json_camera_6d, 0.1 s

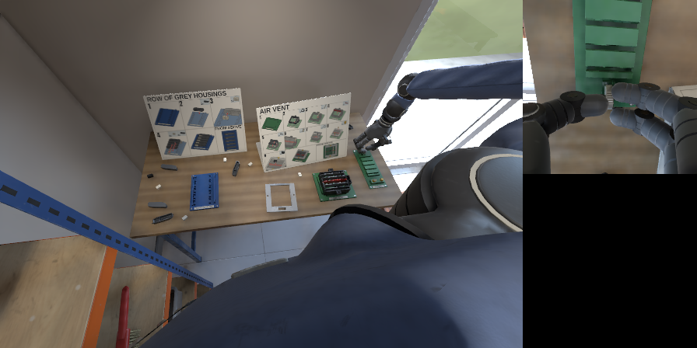R 508 -119 1064, -8 54 84, -99 6 -14, 2, tips 0 -13 158, 15 11 160, -15 11 160. Camera 1720, -1 -53 -85
{"arm": {"position": [0.508, -0.119, 1.064], "rotation": [0.124, 0.840, -0.528, -0.989, 0.060, -0.136], "gripper": 0.002, "thumb": [0.000, -0.013, 0.158], "index": [0.015, 0.011, 0.160], "middle": [-0.015, 0.011, 0.160]}}

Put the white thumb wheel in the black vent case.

{"arm": {"position": [0.508, -0.119, 1.064], "rotation": [0.124, 0.840, -0.528, -0.989, 0.060, -0.136], "gripper": 0.000, "thumb": [0.000, -0.011, 0.157], "index": [0.015, 0.009, 0.159], "middle": [-0.015, 0.009, 0.159]}}
